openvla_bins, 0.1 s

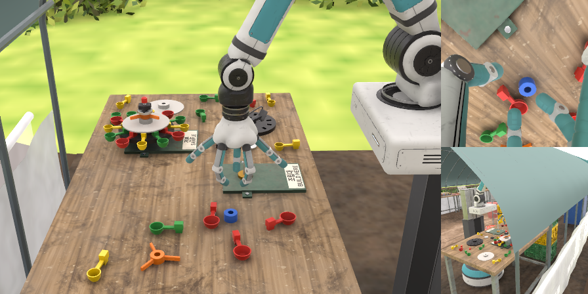R 35 63 1252, 1 89 46, -10 46 -88, 52, tips 0 -34 147, 111 -36 131, 20 28 146, -20 28 146, -113 -37 129. Base. Camera 722, -1 -89 -46

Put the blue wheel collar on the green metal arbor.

126 141 124 129 107 117 86 128 128 128 128 128 128 128 128 128 128 128 128 128 128 128 128 128 128
